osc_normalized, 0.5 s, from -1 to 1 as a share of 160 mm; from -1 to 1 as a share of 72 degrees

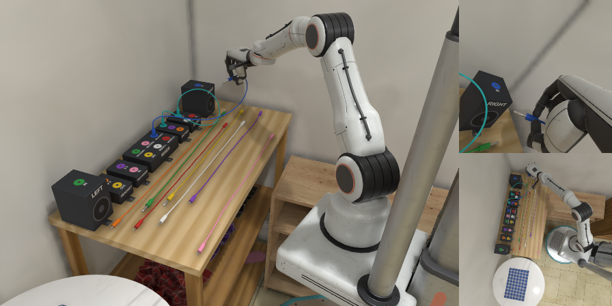R 781 -440 1009, 34 -24 -91, 82 -40 41, 0, tips 22 53 154, 27 79 157, 9 64 89, -14 62 79, -31 59 72. Base. Camera -112 773 1620, 50 -67 -55, -80 -60 1

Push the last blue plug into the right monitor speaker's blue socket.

[0.313, 0.148, 0.163, -0.278, 0.000, 0.371, 1.00, 0.000, 0.000, 0.000, 0.000, 0.000, 0.000, 0.000, 0.000, 0.000, 0.000, 0.000, 0.000, 0.000, 0.000, 0.000, 0.000, 0.000, 0.000]
